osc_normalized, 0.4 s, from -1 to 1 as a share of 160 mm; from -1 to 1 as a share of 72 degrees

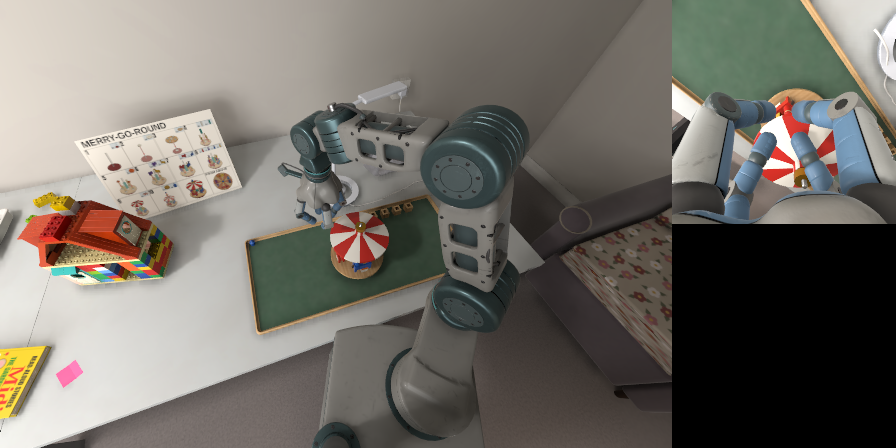R 424 271 956, 0 -1 -100, 48 -88 1, 30, tips 0 -25 158, 25 0 157, 0 24 157, -25 0 157. Base. Head 8 55. Camera 12 174 1524, 57 8 -82, 14 -99 0

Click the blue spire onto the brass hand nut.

[0.000, 0.000, 0.000, 0.000, 0.000, 0.000, 0.31, 0.000, -0.127, 0.032, 0.137, 0.000, 0.031, 0.000, 0.124, 0.038, -0.130, 0.000, 0.031, 0.000, 0.000, 0.000, 0.000, 0.000]
